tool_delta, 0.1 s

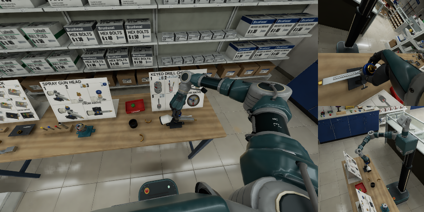R 119 560 377, 1 100 0, -53 1 -85, 37, tips 14 21 124, 24 73 125, 5 73 125, -10 41 59, -21 40 53. Base. Head -8 52. Camera 706, 0 79 61, 100 0 0

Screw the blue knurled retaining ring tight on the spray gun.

R501502500499500556485t503529491i499486496m500487496r500501498l500501498 B500500500
